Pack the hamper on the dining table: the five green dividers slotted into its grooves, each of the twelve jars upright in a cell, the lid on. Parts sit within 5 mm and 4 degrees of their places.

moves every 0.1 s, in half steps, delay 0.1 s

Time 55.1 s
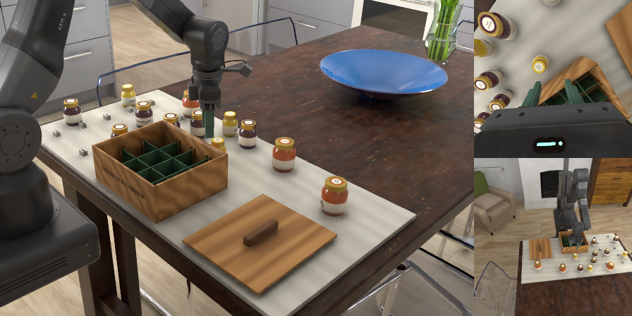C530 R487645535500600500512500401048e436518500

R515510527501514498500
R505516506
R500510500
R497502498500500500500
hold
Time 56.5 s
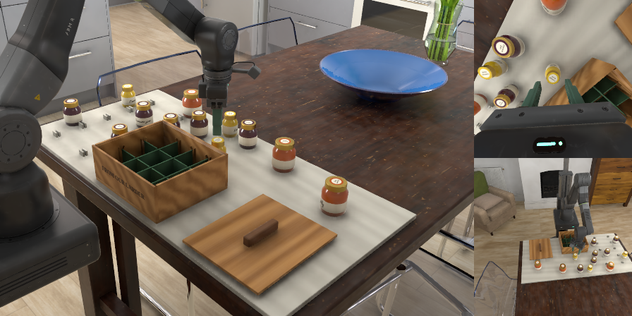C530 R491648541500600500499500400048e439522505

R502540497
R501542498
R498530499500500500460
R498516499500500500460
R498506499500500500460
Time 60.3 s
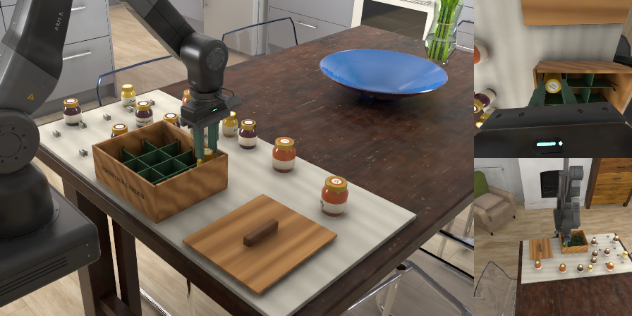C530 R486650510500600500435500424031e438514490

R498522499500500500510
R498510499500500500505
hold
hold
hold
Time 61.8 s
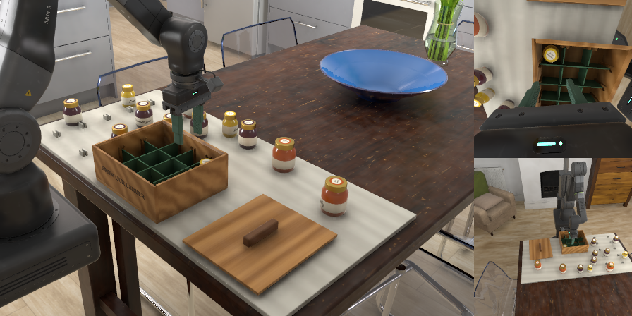C530 R473642520501600500442500419055e427510489

R411500563500482500500
R411500563500484500500
R411500563502484501500
R413500564500484503500
R413500564500484503500
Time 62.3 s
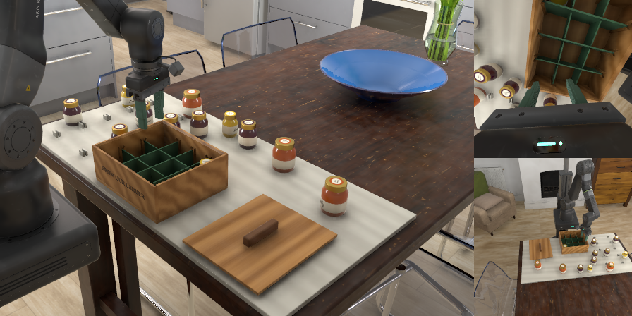C530 R449642538501600500455500411055e415509495

R413500564502484501500
R415502561502484501500
R435514546502488501500
R460526530502492501500
R482528514
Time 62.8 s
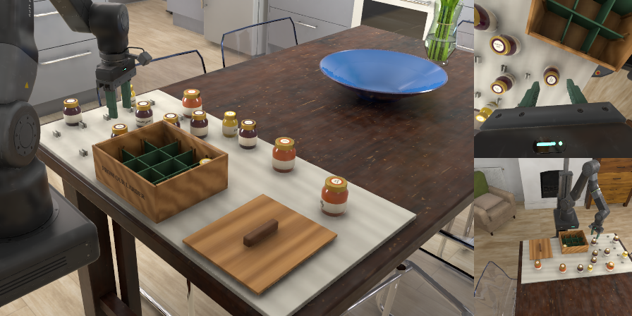C530 R428644554501600500468500405055e404511502

R495522504
R500512497
hold
hold
hold
R500518500
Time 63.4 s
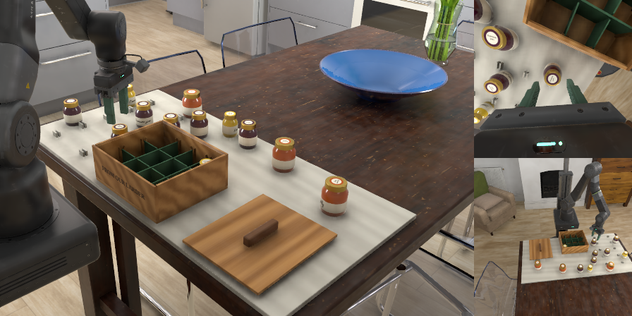C530 R427648555500600500468500405055e404513507

R498536499
R498538499
R500530497500500500460
R501518498500500500460
R500506500500500500460
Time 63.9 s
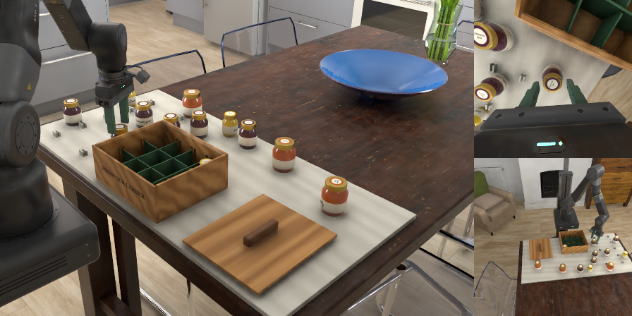C530 R427656555500600500468500405055e405517513

hold
R500498497500500500460
R500498497500500500490
R500498497502500501490
R501498498502500501490
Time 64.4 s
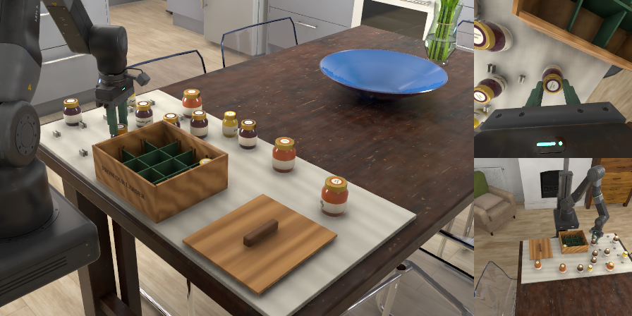C530 R427657555500600500468500405038e405518514

hold
hold
hold
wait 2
R500480497
R501456496
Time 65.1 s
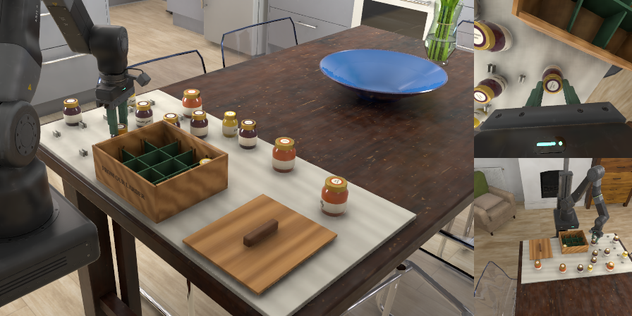C530 R427656555499600500468500405038e405518514

R504430491501498498500
R511410486500496500500
R521406473500494500500
R532416459500490500500
R541436443500486500500
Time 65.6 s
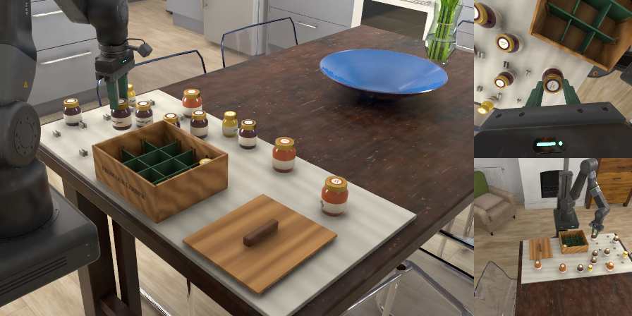C530 R430635551500600501472500404038e404508497

R552456432498484499500
R560478425498482499500
R561494421500480500500
R561498421500480500500
R558498424498482499500
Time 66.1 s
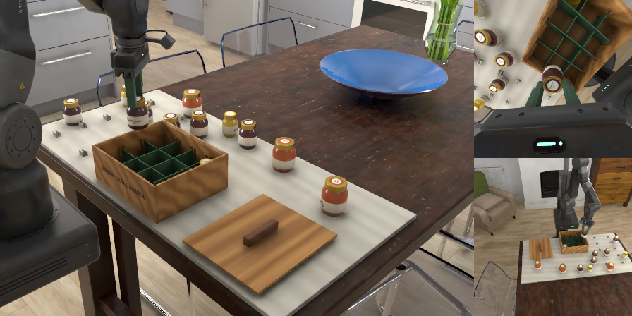C530 R445628531499600501489501401038e406503480

R549502436498484499500
R536506452498488499500
R519512475
R506516492
R500512500
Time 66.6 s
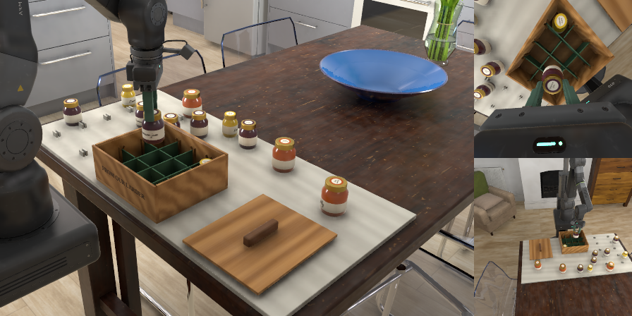C530 R455629518500600500499500400038e409502475

hold
hold
hold
R497514500
R496530499
R496542499
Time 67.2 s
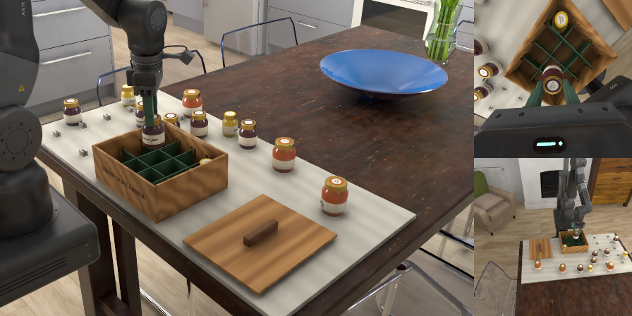C530 R454633519500600500499500400038e411503478

R498550499
R500554500
R500554500
R498550499
R498544499
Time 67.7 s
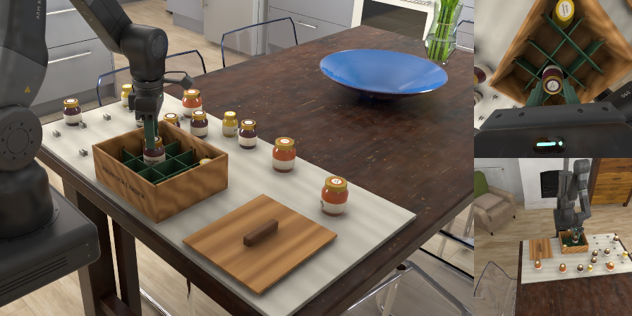C530 R454648519500600500499500400038e418508490

R500534497
R500522497501500498510
R498510499501500498504
hold
hold
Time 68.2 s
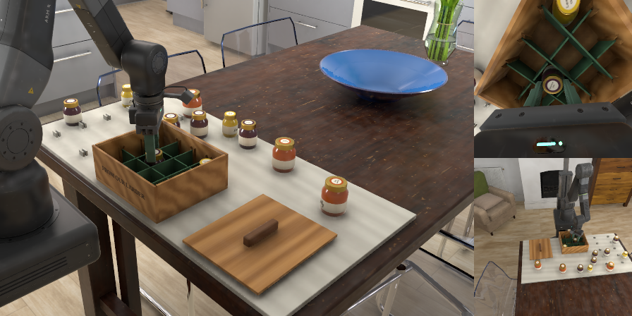C530 R454655519501600500499500400048e422512498

hold
hold
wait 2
R500476497
R499454504502500501512
R501454538502498501500
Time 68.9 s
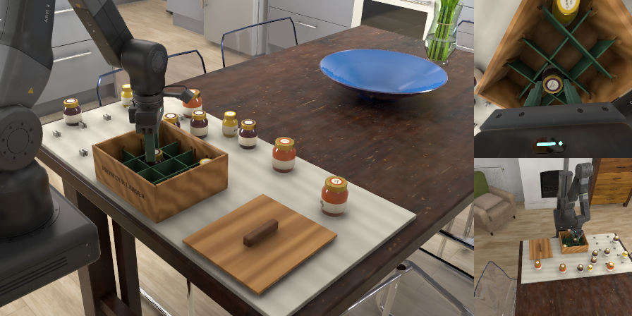C530 R454653519501600500499500400042e421511496

R504466576499496502500
R506482600497496500500
R507494606500496500500
R506500608500494500500
R507500606502494501500
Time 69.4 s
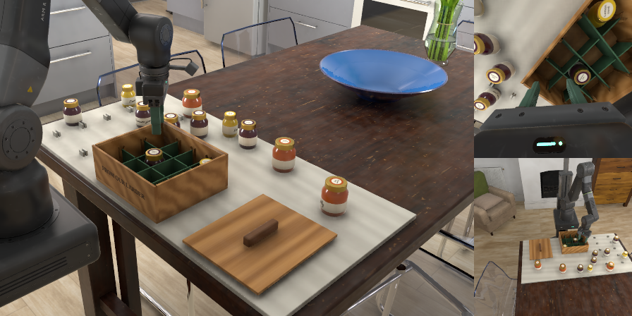C530 R456645540500600500502500400054e418512500

R507500606503496500500
R505500602501496498500
R503500585500496500500
R504502564502496501500
R503510532
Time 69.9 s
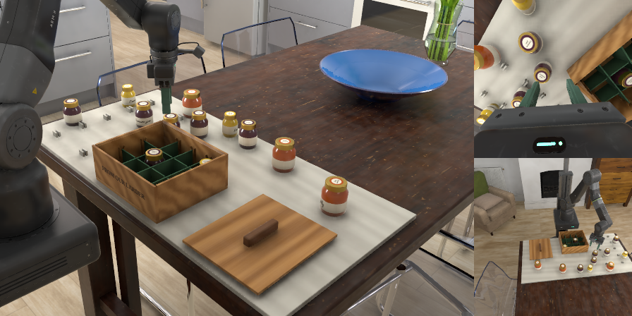C530 R457646568500600499507499400054e420521515

R500516507
R500510497
hold
hold
hold
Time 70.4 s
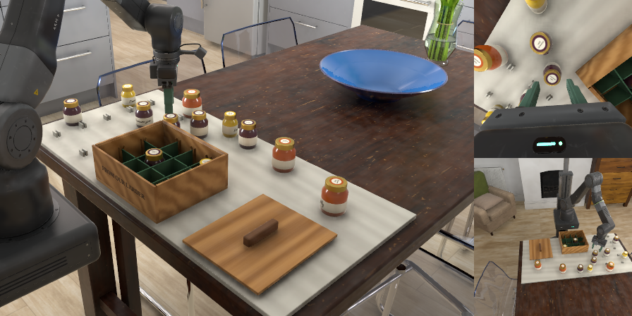C530 R458648572500600500508500400054e421524518

R500518500
R502536501
R502540501
R501530498500500500460
R500516497500500500460
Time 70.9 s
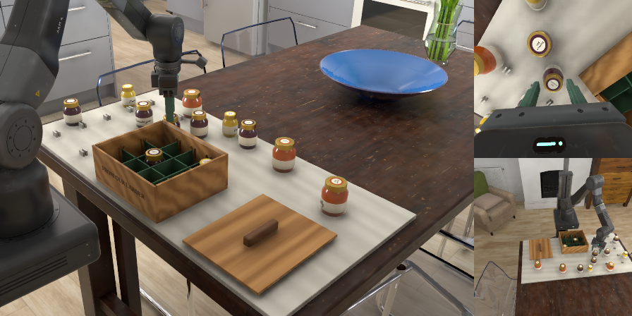C530 R458656573500600500508500400054e422527522

R500504497501500498460
hold
R500498497500500500500
R500498497500500500460
hold
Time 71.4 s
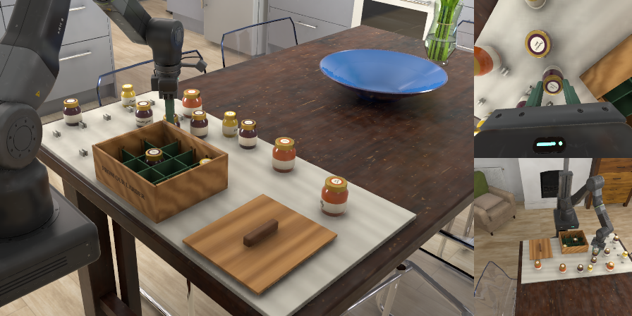C530 R458657573500600500508500400039e422528523

hold
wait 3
R500482497
R500460497
R502432491
R503412482
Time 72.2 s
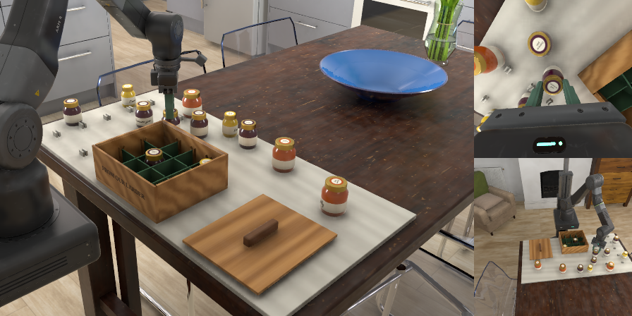C530 R458651572500600500508500400038e422526521

R506406469
R508416456
R513434437
R516452419
R516474409
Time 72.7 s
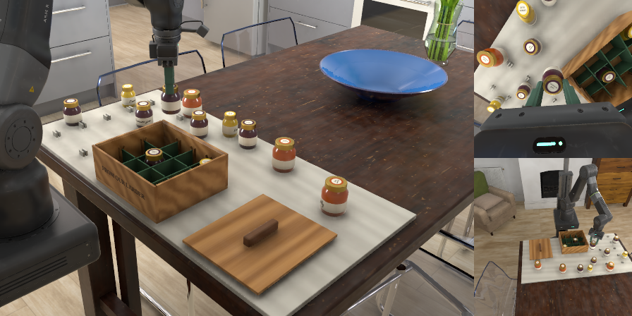C530 R460630560500600501508501400038e418514504

R519490406
R519496406
R518498411
R514500425
R510502444
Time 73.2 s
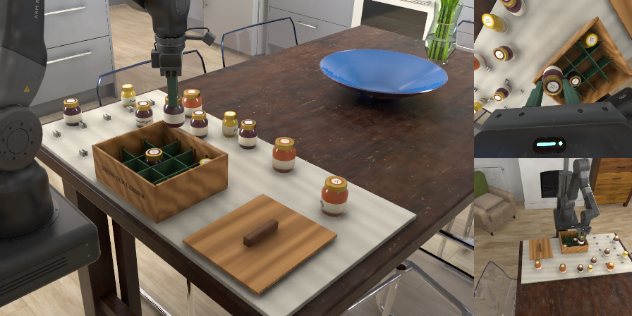C530 R466628536500600501508501400038e417507488

R506510469
R502516491
R500510500
R498502499
hold
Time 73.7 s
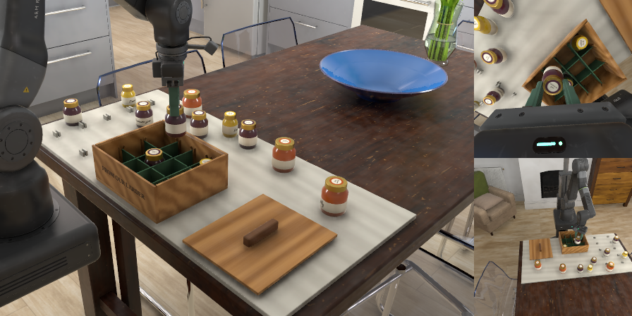C530 R467631530500600500508500400038e418507486

hold
R498512499
R497530498
R497544498
R498550499
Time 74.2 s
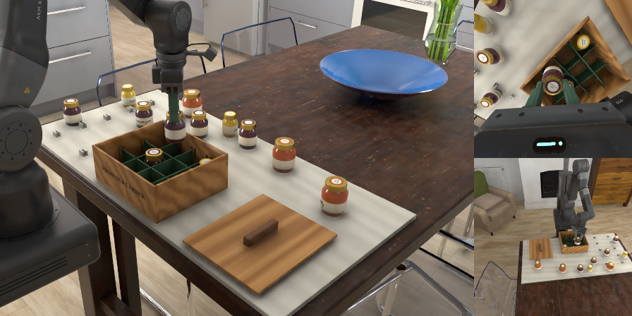C530 R466636530500600500508500400038e419508489

R498554499
R498554499
R500548500
R498542499
R498532499
